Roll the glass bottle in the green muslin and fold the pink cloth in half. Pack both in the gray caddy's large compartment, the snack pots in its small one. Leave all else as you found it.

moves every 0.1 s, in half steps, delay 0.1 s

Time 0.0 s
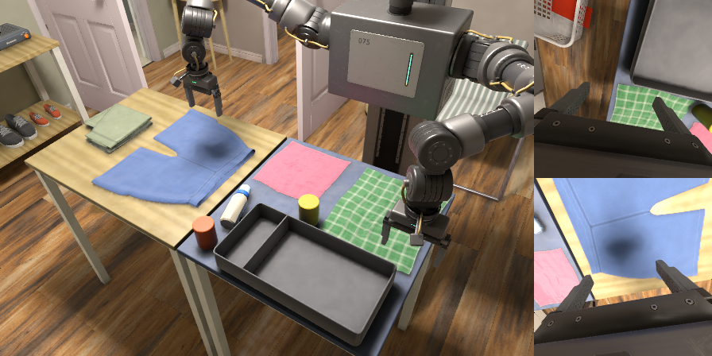C542 R435684540500600500417500556110e447590595 L568695394500600500418500557110e624608409

hold
R500494500 L500494500
R500482500e500482500 L500482500e500482500
R500464500e500464500 L500464500e500464500
R501450501e500452500 L501450501e500452500
R501444501e504450502 L501444501e501450501
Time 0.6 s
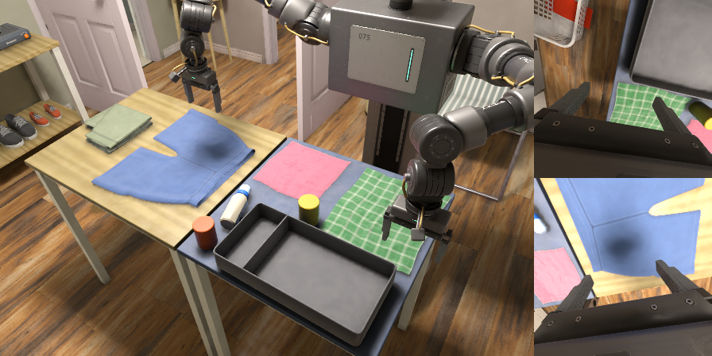C542 R435679540500600500417500556110e447587595 L568690394500600500417500557110e624604409

R500450500e503454500 L500450500e501454501
R500460500e500460500 L500460500e500460500
R500462500e499460499 L500462500e500460500
R500466500e497462500 L500466500e499462499
R500478500e496472498 L500478500e499472499
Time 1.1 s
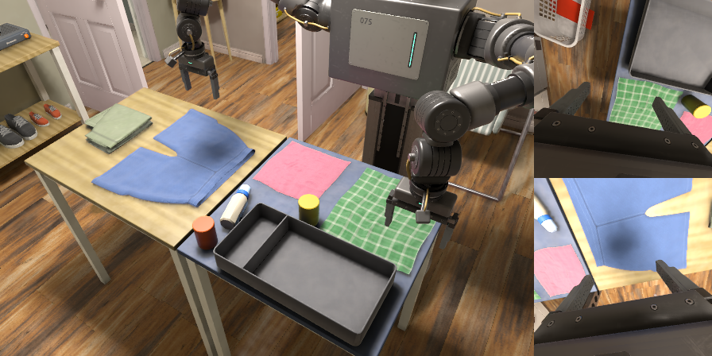C542 R435667540500600500417500556110e448575596 L568678394500600500418500557110e624592409

hold
hold
hold
hold
L503498500500502500460
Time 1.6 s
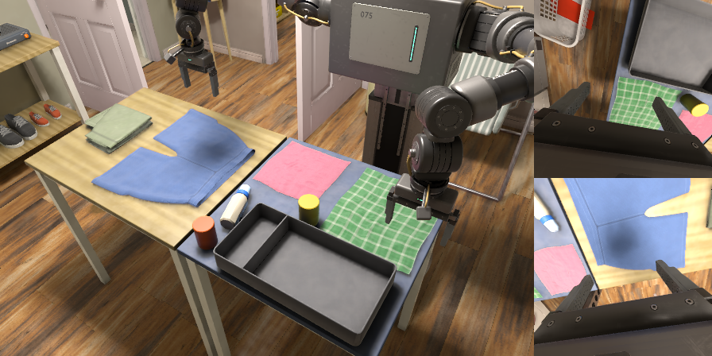C542 R435665540500600500417500556110e447571595 L568676394500600500417500556110e624588409

L510498502500518500460
L518500502500536500460
L530500503500554500460
L535500503500566500460
L537498504500572500461
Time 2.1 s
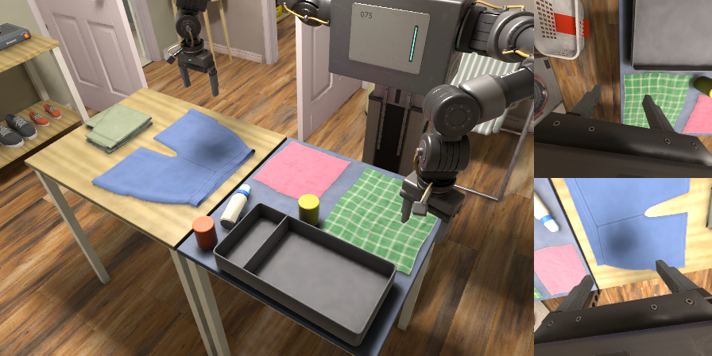C542 R435665540500600500417500556110e447571595 L572676394500600500437500578065e628588409

L537498504500572500500e532484503
L537500504500572500500e534482504
L537500504500572500500
L537500504500572500500
L537500504500574500500
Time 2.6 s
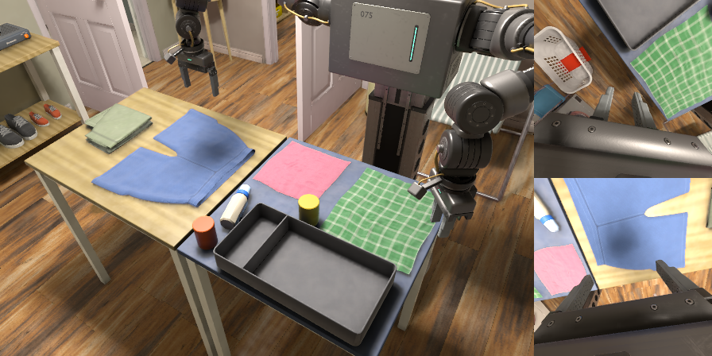C542 R435665540500600500417500556110e447571595 L582676396500600500498500600033e636584409

L538500506500574500500
L537500504500570500500
L530504503500556500500
L520506501500540500500e518508499
L510504502500522500500e509510498
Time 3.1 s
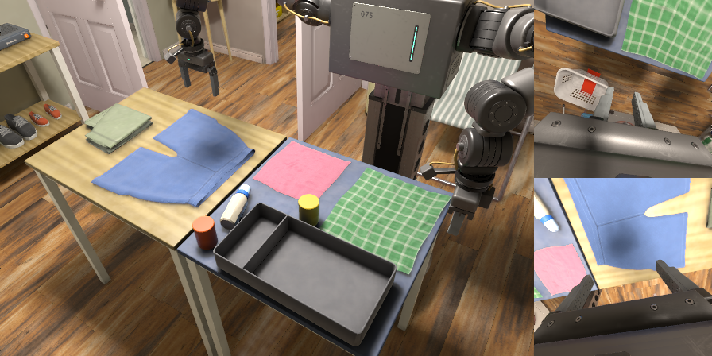C542 R435665540500600500417500556110e447571595 L590677397499600500554500584033e645584410

R500500500 Le503508497
hold
L500500500
hold
R499500501
R497502506499502501500
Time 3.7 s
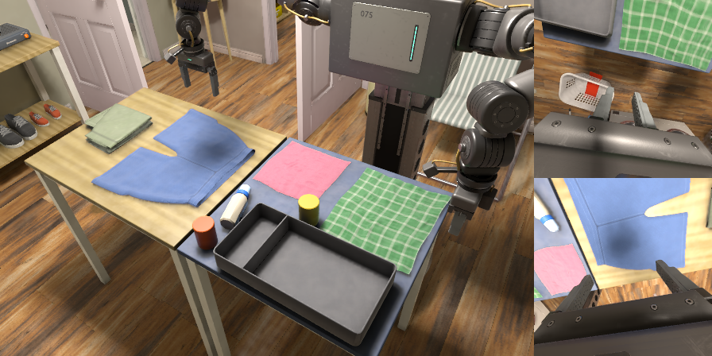C542 R435665540500600500417500556110e447571595 L591677397499600500559500581033e647585410

R492504510497506500500
R488506516494510500500
R483510520493512501500e504516534
R482514525492514500500e505520541
R482520525490516498500e504530545
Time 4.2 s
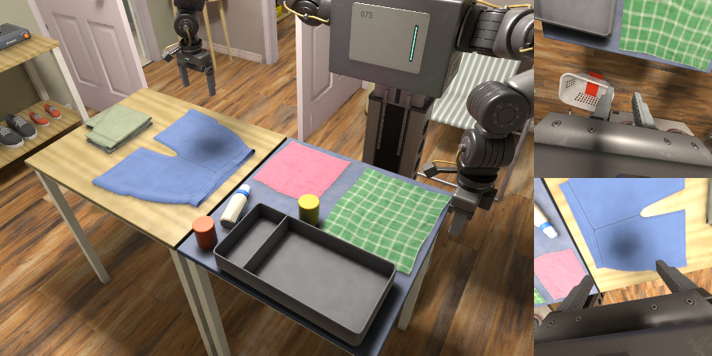C542 R432667543500600496422502562110e447574601 L591677397499600500559500581033e647585410

R482526525489516499500e502540550
R483534526489518499500e502548552
R486542523486518497500e502556550
R491552517485518495500e501570548
R497558508485518495500e500576541
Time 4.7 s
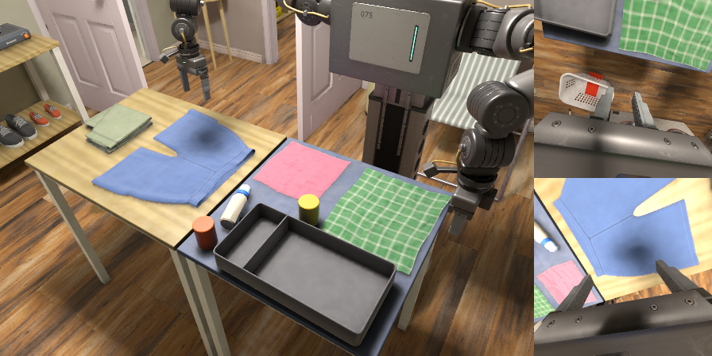C542 R428676550501599484433512573110e448585614 L591677397499600500559500581033e647585410

R504566496485516492500e497584532
R511572482485514492500e495592521
R518576467486510491500e491598505
R525576450485506489500e488598492
R534576434486502491500e485600478
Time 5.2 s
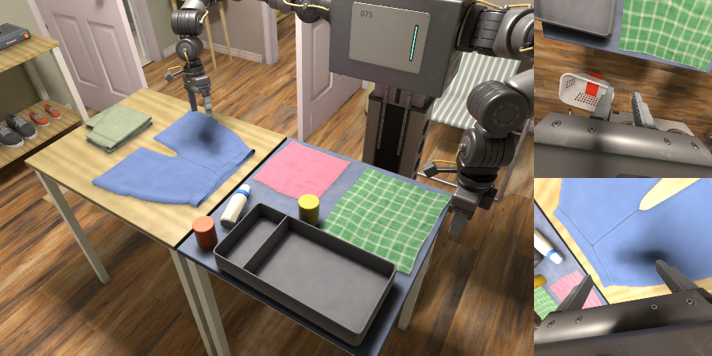C542 R430694545505596471443527578110e447608621 L591677397499600500559500581033e647585410

R541572417488498492500e483596461
R547564403488494492500e480586442
R552556393489490494500e479578430
R555544388490488498500e480566418
R558534382491484502500e479552406
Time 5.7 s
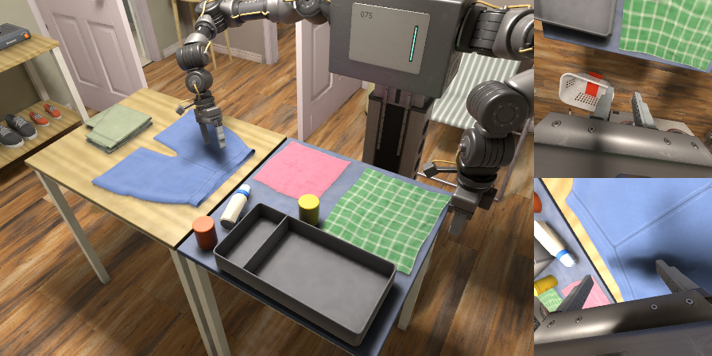C542 R442711521514591461442539572110e442632609 L591677397499600500559500581033e647585410

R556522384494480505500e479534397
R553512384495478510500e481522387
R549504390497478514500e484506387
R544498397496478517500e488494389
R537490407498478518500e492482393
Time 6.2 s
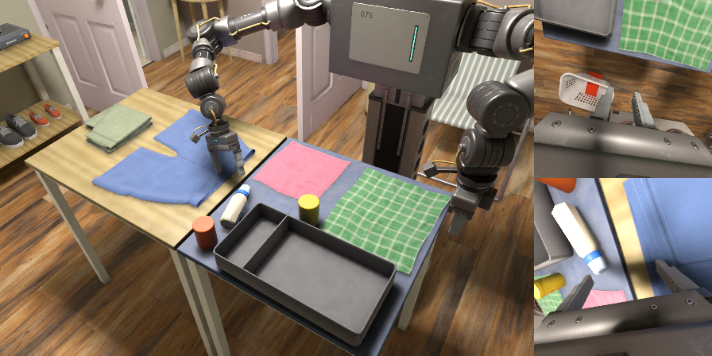C542 R456716492514590460427537558110e437641582 L591677397499600500559500581033e647585410

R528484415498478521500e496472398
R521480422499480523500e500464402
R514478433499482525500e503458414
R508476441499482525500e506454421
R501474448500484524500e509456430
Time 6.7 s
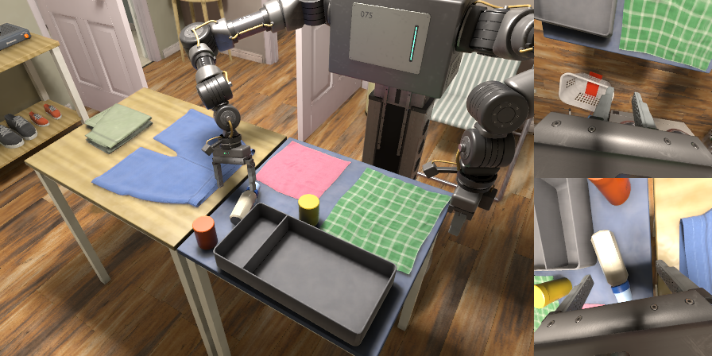C542 R461711471503592460412521542110e437633555 L591677397499600500559500581033e647585410

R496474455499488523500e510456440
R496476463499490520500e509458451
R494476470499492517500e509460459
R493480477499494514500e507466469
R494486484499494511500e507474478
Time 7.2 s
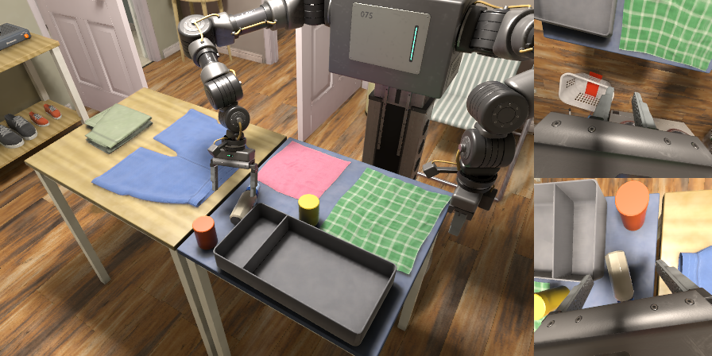C542 R460705460490591459406505533110e439622541 L591677397499600500559500581033e647585410

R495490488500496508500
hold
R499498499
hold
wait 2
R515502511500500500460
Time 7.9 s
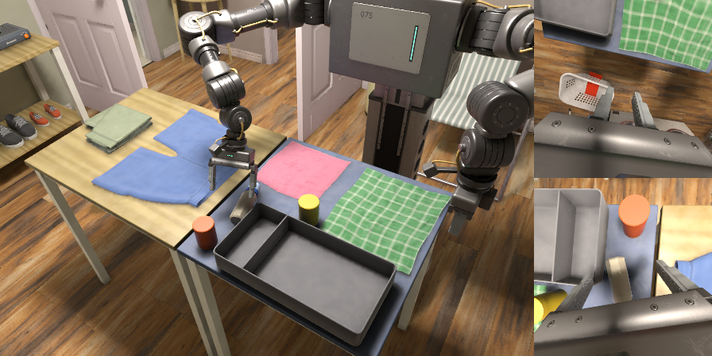C542 R460703458487590459405500531110e440618537 L591677397499600500559500581033e647585410

R529508517500502500460
R536516521500502500460
R534524520500502500464
R522540515
R508554506
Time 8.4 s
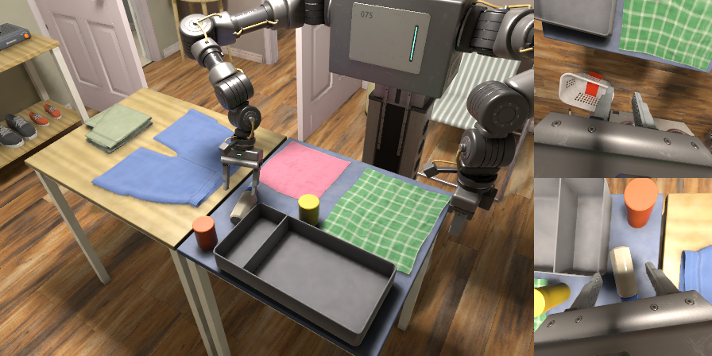C542 R466706462486590459405500532069e441621536 L591677397499600500559500581033e647585410

R501562501
R500562500e504536499
R500554500
R500546500
R501526501
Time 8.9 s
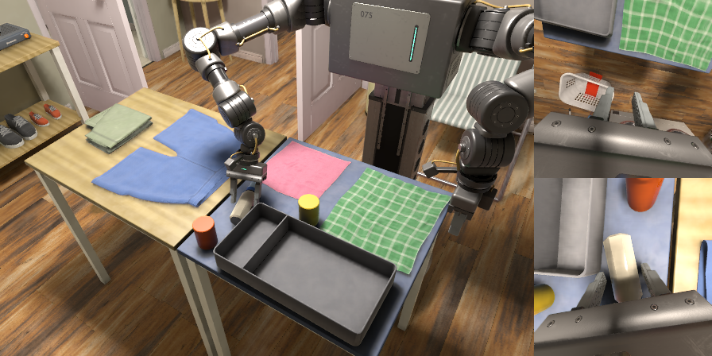C542 R467721463486590459405500532062e442630536 L591677397499600500559500581033e647585410

hold
R500500500
R500500500499500501481
hold
R500500500500500500500
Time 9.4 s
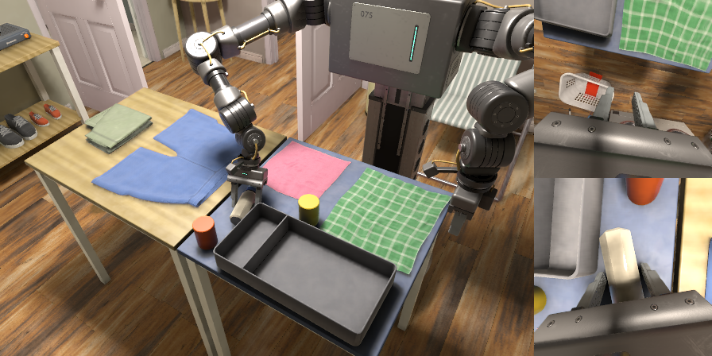C542 R467725463486590459405500532057e443633536 L591677397499600500559500581033e647585410

hold
hold
R500500500500500500494
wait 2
R500476500
R500448500
R500418500e493442498
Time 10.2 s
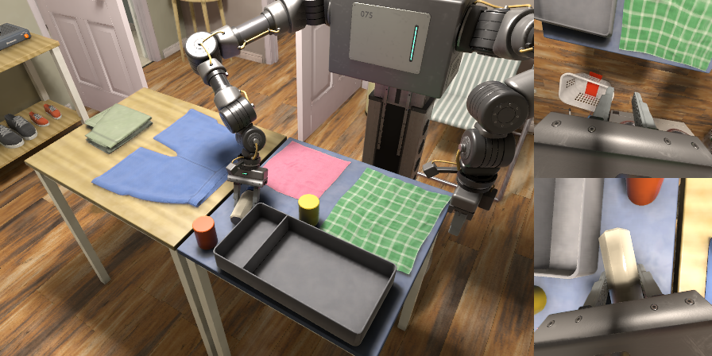C542 R467724463486590459405500532048e442632536 L591677397499600500559500581033e647585410

R501404501
R513400499500496500500
R530414497501490499500
R568446492500478500500
R607478489500464500500e524486449
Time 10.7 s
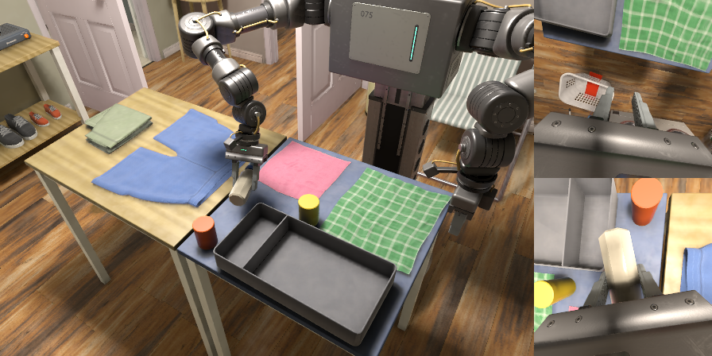C542 R470701463488590458404500529048e441617536 L591677397499600500559500581033e647585410

R629498487500456500500e531498436 Le497500500
R634500486500454500500e537502434
R634498486500456500500
R631502492501456499500
R631496489500456500500
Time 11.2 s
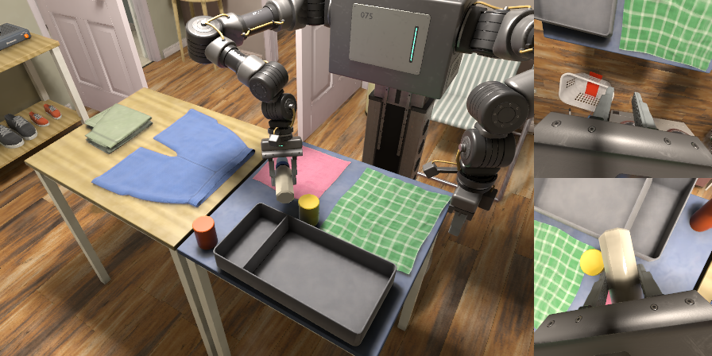C542 R501699460503590456400500493048e449617520 L591678397499600500559500581033e647585410

R631500489500456500500e559506428
R631500489500456500500e566506429
R631500489500456500500e568510432
R629500490500456500500e574512435
R629498490499456499500e578504440
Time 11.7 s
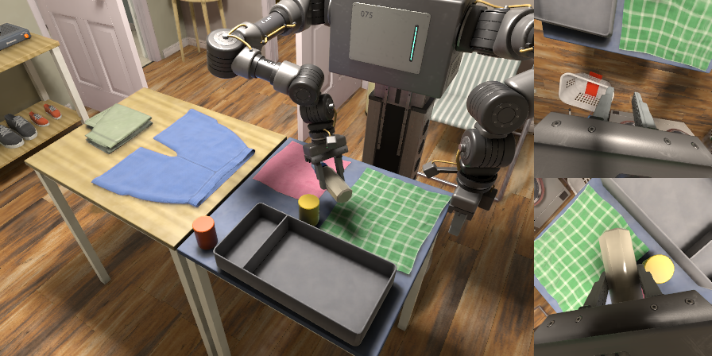C542 R535699457519590461411499455048e465619502 L591677397499600500559500581033e647585410

R629500493499456499500
R625502492500456500500
R614520494500460500500
R589540494500468500500
R554564497499480499500
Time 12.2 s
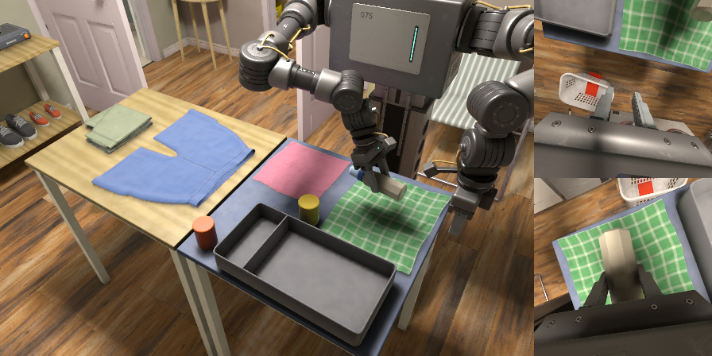C542 R568701454533590472435500424048e487622487 L591677397499600500559500581033e647585410

R521580500e523562501
R504584502e510560508
R499574501500502500500e508552509
R497554503e502540509
R497534500500500500520e503524506
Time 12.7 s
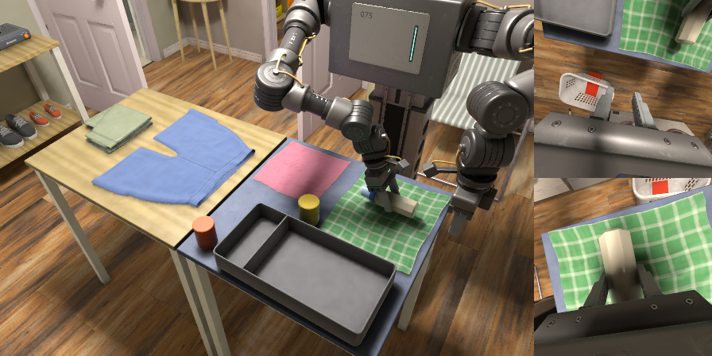C542 R575720454536590475442500418048e494637487 L591677397499600500559500581033e647585410

R497518500
hold
hold
hold
hold
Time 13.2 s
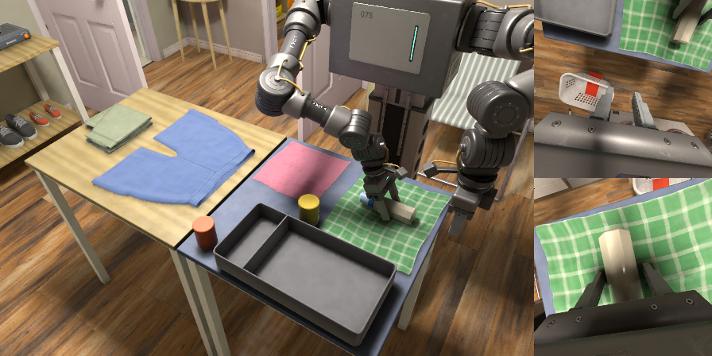C542 R575725454536590475442500418068e494640488 L591677397499600500559500581033e647585410

hold
hold
R500476500 L485516511
R500450500 L471534521
R497424500 L453554535
R489418497501500501465 L440568544
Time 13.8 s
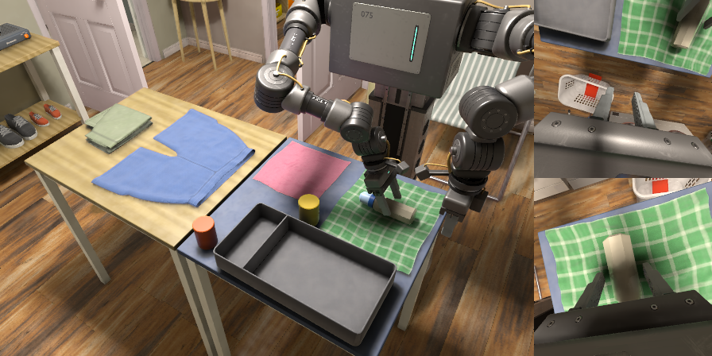C542 R575718454535590474442500418068e494637487 L587682399499600500559500581033e644587409

R453446484508500512500e490434492 L434578549
R412482472516500521500e495440494 L434582549500498500500
R390504465520500528500e499450496 L444584540
R386508464520500528500e505460493 L461584528
R384510462520500528500e512466492 L479584516e459558500
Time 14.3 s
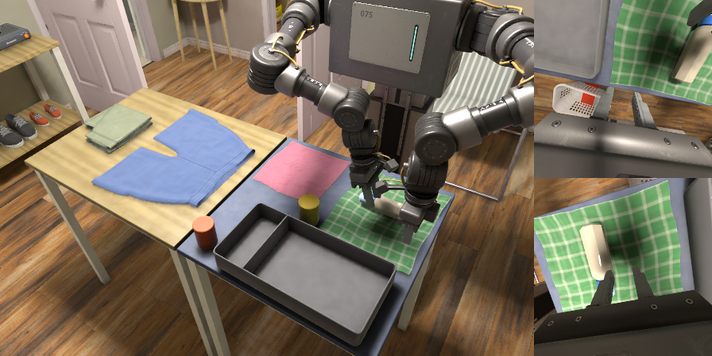C542 R557709448521596485442500418033e491622485 L572703411500600500558500582033e625599406

R388512464520500528500e522476491 L493584507e475558499
R402522467517500525500e530490489 L497578500e489568497
R423544478513500520500e533518489 L503578500e497576497
R455562487506500513500e529538490 L501558499
R485570495e521544497 L500538500
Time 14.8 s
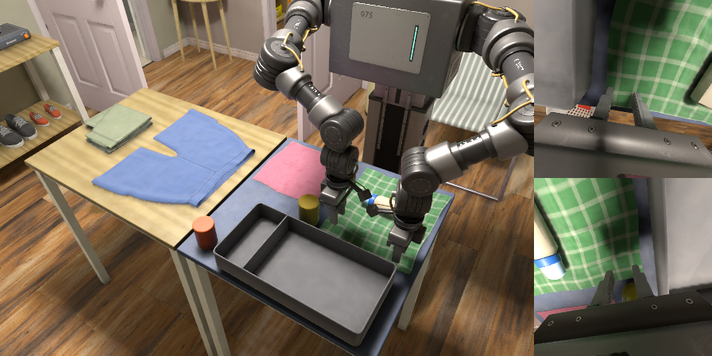C542 R532716440501600500442500418033e497618483 L570724412500600501558500582033e619617406

R499558501 L500518503
R499540501
R501520501
hold
hold
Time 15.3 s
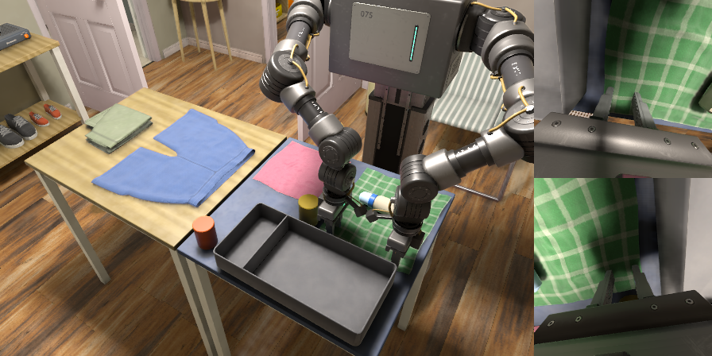C542 R531727440500600500442500418033e500627483 L570727413500600500558500582033e618621406

R500500500
L500500500
R500502500 L500502500
R501504501 L500504500
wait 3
R499502499 L500502500
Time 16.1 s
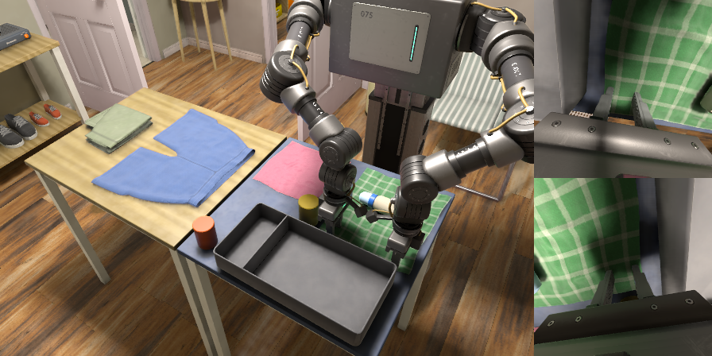C542 R531728440500600499442499418033e500627483 L570728412499600500558500582033e618621406

R500504500 L500504500
R500504500
hold
hold
L500506500
R500506500500500500492 L500506500500500500492
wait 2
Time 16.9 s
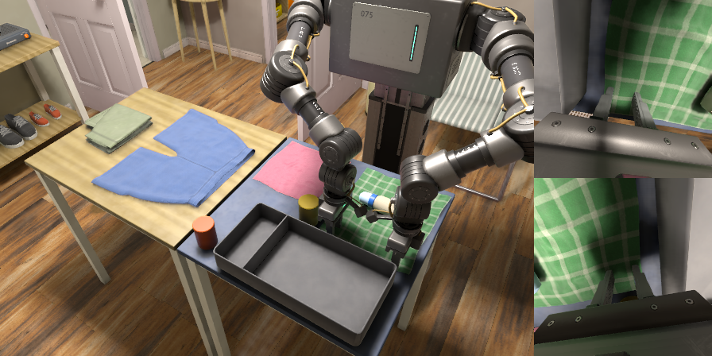C542 R531728440500600499442499418033e500627483 L570728412499600500558501582032e618621406

R499506499500500500492 L500506500501500499492
R499506499500502500492
R499506499500502500492 L500506500500500500493
R499506501500500500493
R499506501500500500495 L500506500500500500496
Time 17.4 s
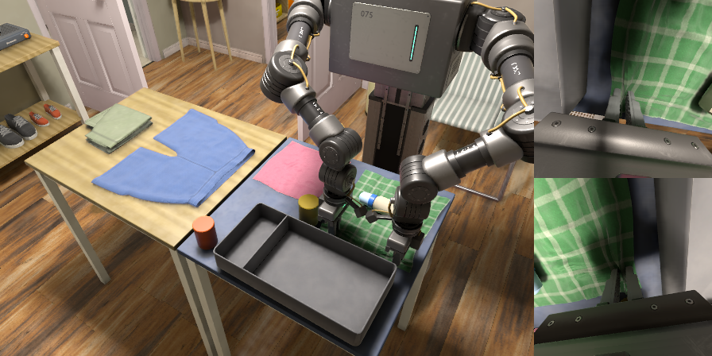C542 R531728440500600499442499419010e500627483 L570728412499600500558501582011e618621406

R497506500500500500496
R499506499501500499497 L500506500501500499497
hold
hold
R500506500501500501497
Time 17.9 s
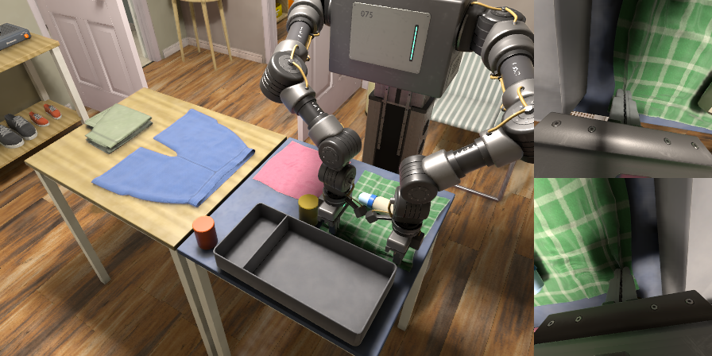C542 R531728440501600500442500419002e500627483 L570728412500600500558500582001e618621406

hold
R499506501500500500500
hold
hold
R495482494 L497482494
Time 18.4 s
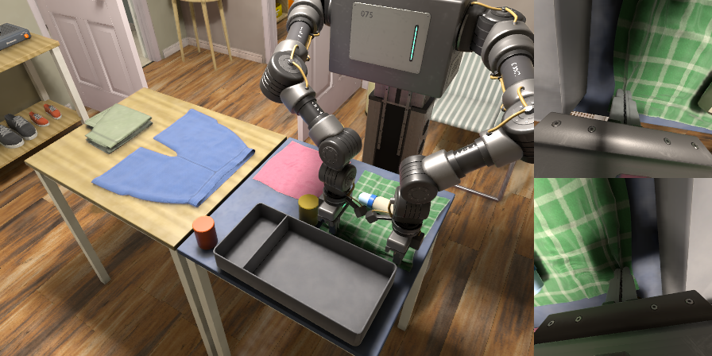C542 R531728440500600499442500419002e500627483 L570728412500600500558500582001e618621406

R491456487 L492458488
R484432479 L485432481
R480424472499500501500 L481424474499500501500
R468436459491500508500 L469436458490500507500
R459456443482500513500 L460456442481500512500
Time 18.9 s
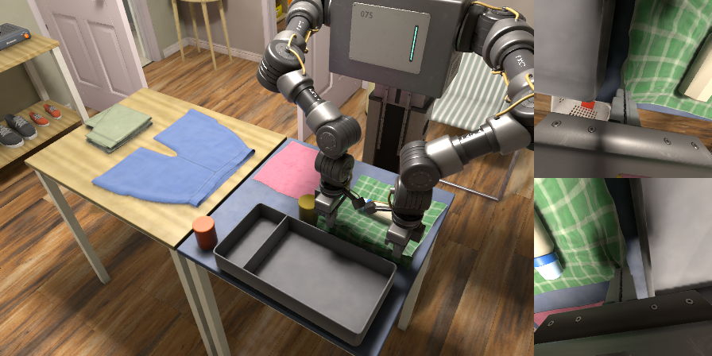C542 R528714435499600499442499419002e499619482 L566714408499600499558502582001e619613406

R456472437478500515500 L455472436478500515500e491482502
R461478446481500512500 L460478444482500513500e491484502
R493478493497500503500 L493478493499500501500
R529476541513500491500e493480504 L529476541515500489500
R553478573520500487500e483478505 L553478573519500485500
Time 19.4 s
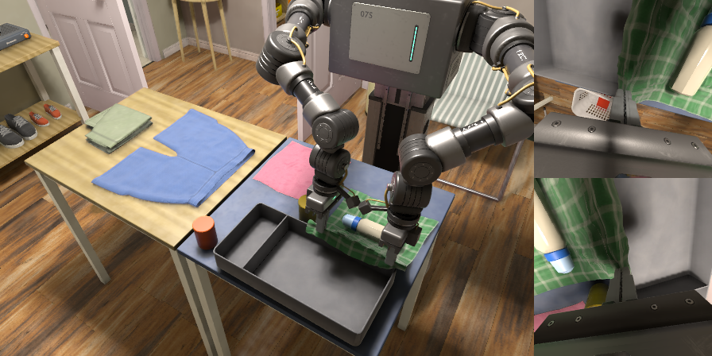C542 R521707426492599489442487419002e500613482 L560707398492599490557513581001e618608406

R560488586519500488500e481486506 L561488585518500487500
R562502589512500492500 L564502588
R560516583 L558516585
R550538573503500497500 L552536575501500499500
R541550557 L540548556
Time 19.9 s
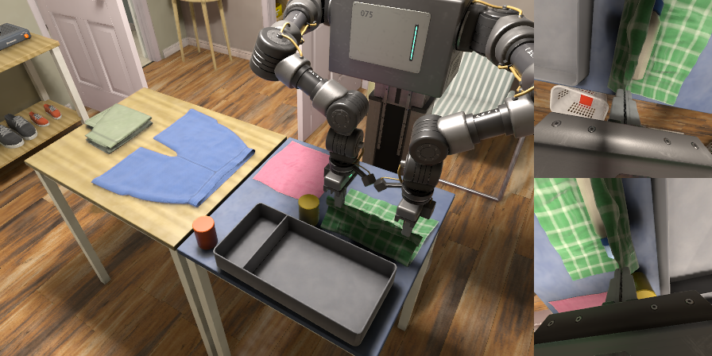C542 R536707447499600499442499419002e495612484 L575707420499600499558501582001e625606405

R525554537 L527554535
R513548518500500500518 L513548518501500499519
R504528507 L504530507
R501510504 L500510503e494504500
Le497496500
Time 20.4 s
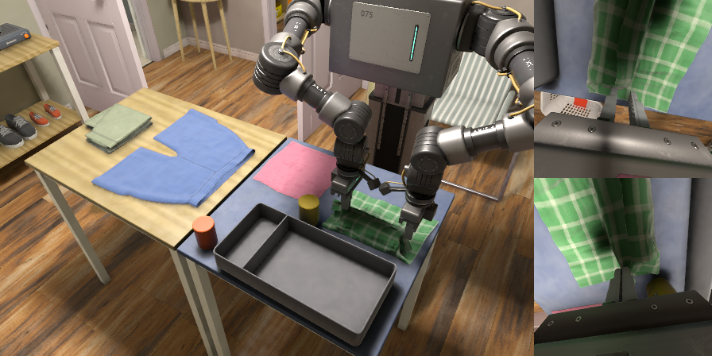C542 R541718454500600500442500419009e496621484 L580718426500600500558500582020e626615405

hold
hold
hold
hold
R505480506 L504480507
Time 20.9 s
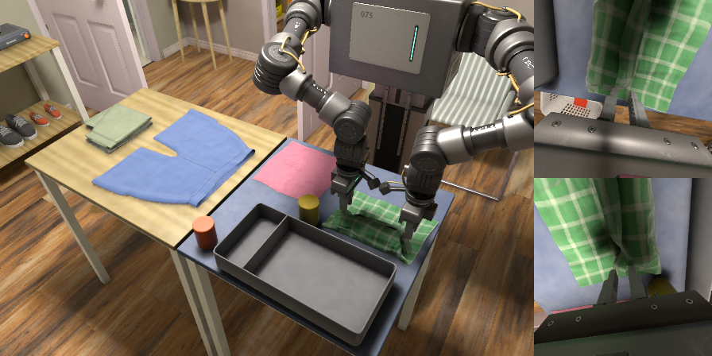C542 R541718454500600500442500419020e496621484 L580718426500600500558500582020e626615405

R512462516500500500513e500470497 L512462519500500500513
R531464542e504474496 L531464542
R545480564e512488495 L545480564
R545494564 L547494563
R533500548 L535500547
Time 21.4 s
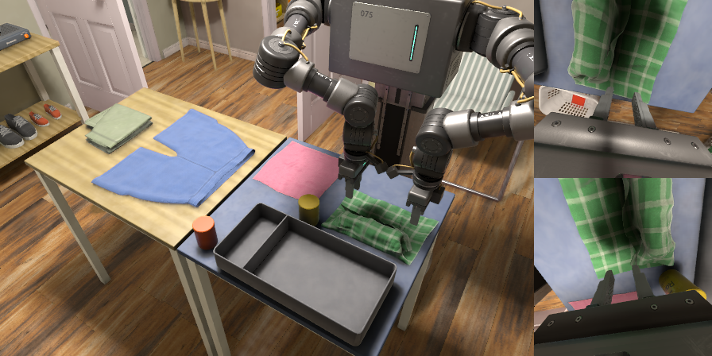C542 R548711463500600499442499419033e496617483 L587711436500600500558500582033e628611405

R519504526 L519502526
hold
hold
hold
R505520506 L507520507
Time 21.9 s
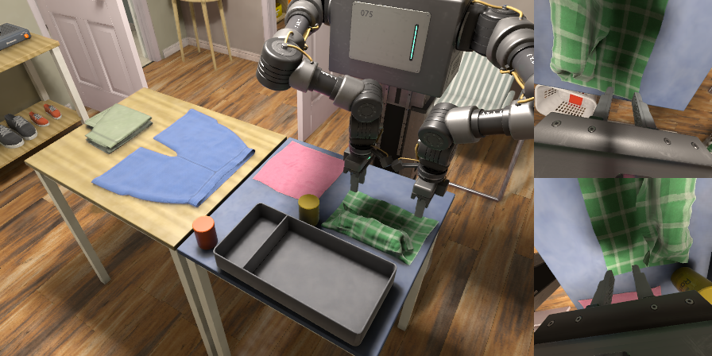C542 R551712468500600500442500419033e498618483 L590711441500600500558500582033e629612405

R511542509 L512544513
R510562508 L514564512e499554501
R506568503 L508568506e501556501
R503558503 L503556503e500546503
R501538501 L501538501e498530504
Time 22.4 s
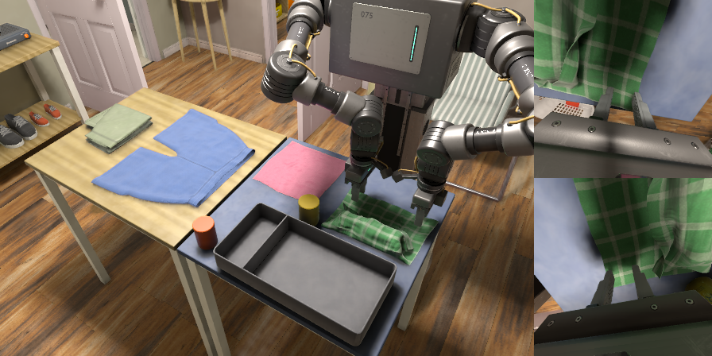C542 R553725469500600500442500419033e500627483 L592724443500600500558500582033e628622405

R500518500 L501520501
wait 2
R500502500
hold
L500500500
R500504500500500500492 L500500500500500500492
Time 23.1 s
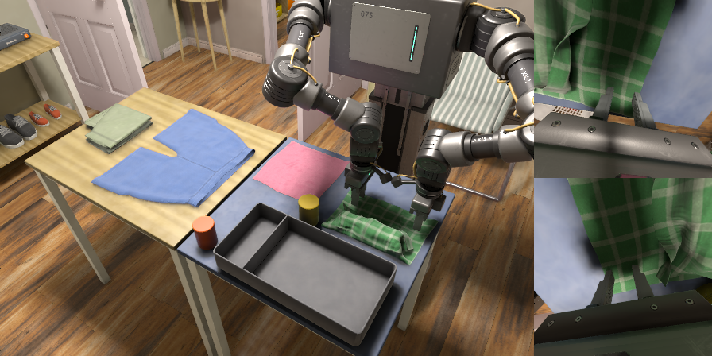C542 R553728470500600500442500419033e501631483 L592728443500600500558500582033e628626405

hold
R499504501500500500492
R497504500500500500492 L500500500500500500492
R497504500499500501492
R499504499499500501493 L499500499500500500493
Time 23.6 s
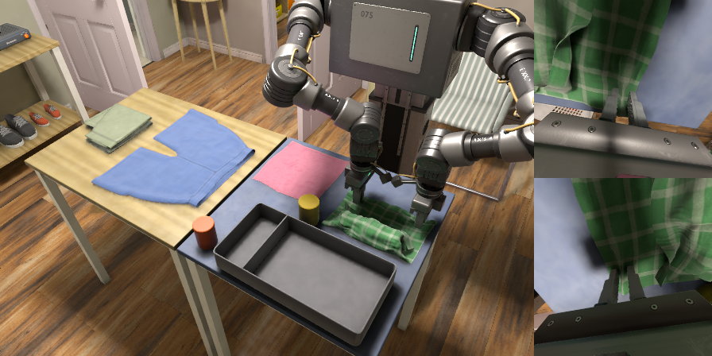C542 R553728470501600500442500419013e501631483 L592728443500600500558500582017e628626405

R499504499500500500495
R497504500500500500496 L500500500500500500496
R497504500500500500497
L500500500500500500497
hold
